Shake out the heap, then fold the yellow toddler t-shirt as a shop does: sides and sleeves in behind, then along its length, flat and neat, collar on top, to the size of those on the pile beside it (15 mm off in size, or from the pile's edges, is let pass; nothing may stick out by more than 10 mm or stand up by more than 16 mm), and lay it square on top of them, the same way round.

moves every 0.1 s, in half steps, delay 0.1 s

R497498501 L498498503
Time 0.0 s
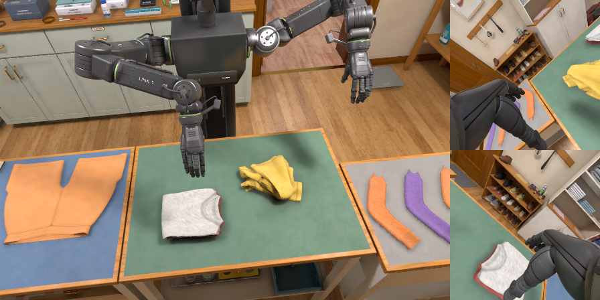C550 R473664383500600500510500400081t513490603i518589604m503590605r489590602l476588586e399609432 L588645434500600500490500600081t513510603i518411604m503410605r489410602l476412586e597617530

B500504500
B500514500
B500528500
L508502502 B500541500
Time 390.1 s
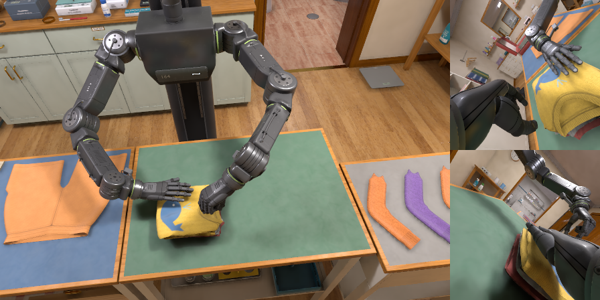C550 R443712380542591503591458506025t547587562i522620582m503629586r485622582l466603572e363674436 L480684353492598479595514528019t513483604i513439605m505463562r492466556l482467550e534643435

R501512503
R501512503
R501512503
R501512503501500498500
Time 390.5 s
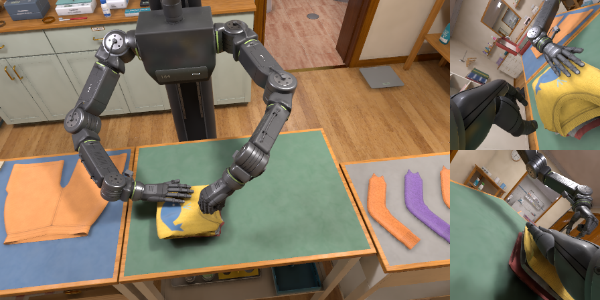C550 R443714380542591503590458506025t547587562i522620582m503629586r485622582l466603572e364675436 L480683353492597479595514528019t513483604i513439605m505463562r492466556l482467550e534643435

R499512502
R499512502
R499512502
R501514503
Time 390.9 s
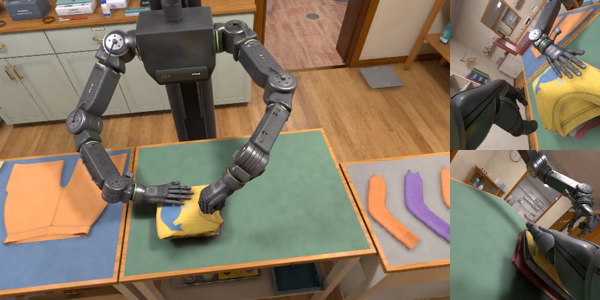C550 R443717380543590503590457506025t547587562i522620582m503629586r485622582l466603572e365676436 L480684353492597479595514528019t513483604i513439605m505463562r492466556l482467550e534643435

R501514503498500499500
R500514504
R501514503
R501514503r500499501l500500499
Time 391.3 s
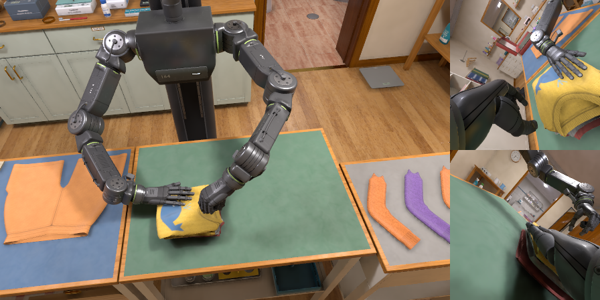C550 R443719380544590503590456506026t547587562i522622580m503630584r485623581l466603571e365678437 L480683353492597479595514528019t513483604i513439605m505463562r492466556l482467550e534643435

Rm501498503r500498502
Ri501497503m501497504l500499500
Rt499500500i501496504m501496505r500497503
R499500502500500500500i501496505r500497504l500499501
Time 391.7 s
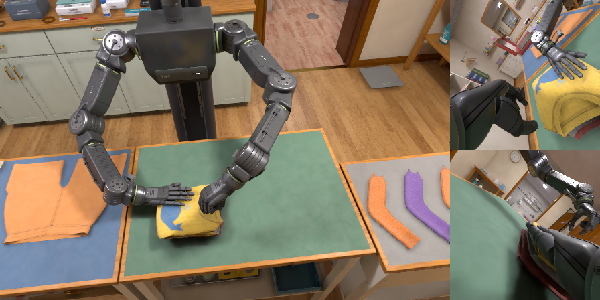C550 R443719380545589502589455506027t547587562i522623579m503631583r485623580l466603570e366678437 L480683353492597479595514528019t513483604i513439605m505463562r492466556l482467550e534643435

R499500502501500503500i500496505m501495505r500497504l500499502
Ri500495505r500497504
Ri500496505m500495504r500497503
Ri500496504m500496504
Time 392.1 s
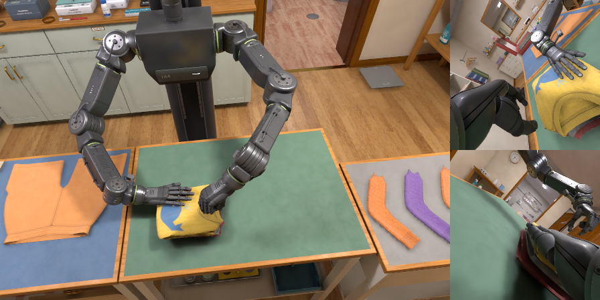C550 R444719380545589503589455506025t546587562i523621581m504629585r485622582l466603572e366678437 L481684353492597479595514528019t513483604i513439605m505463562r492466556l482467550e534643435

Rm500496505
Ri500496504
hold
R498494503r499497503l500501500
